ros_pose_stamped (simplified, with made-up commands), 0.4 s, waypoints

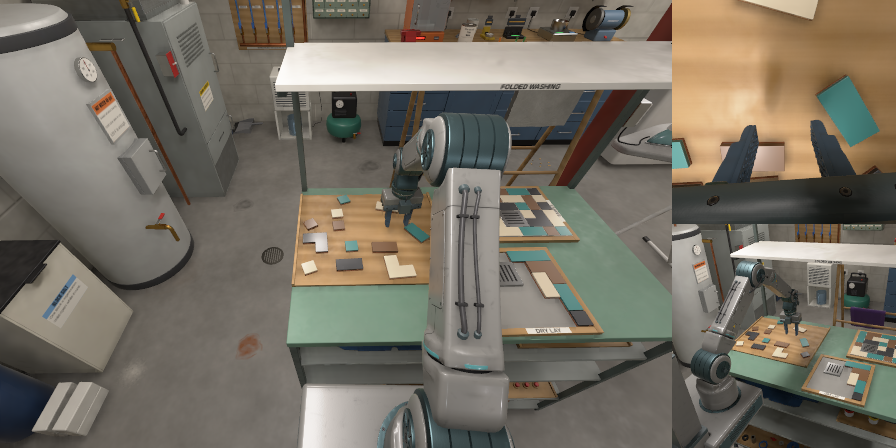R 638 -29 66, 0 0 -100, 11 -99 0, 48. Base. Camera 4 151 717, 69 1 -72, 2 -100 0
pose: {position: {x: 0.6377, y: -0.0286, z: 0.0664}, orientation: {x: 0.998, y: 0.056, z: -0.002, w: 0.001}}
gripper: {position: 0.0480}
base: {forward: 0.0000, left: 0.0000, turn_left: 0.000}

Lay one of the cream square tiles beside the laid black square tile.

pose: {position: {x: 0.7101, y: 0.1222, z: 0.0637}, orientation: {x: 0.998, y: 0.071, z: 0.000, w: 0.000}}
base: {forward: 0.0002, left: 0.0000, turn_left: 0.000}
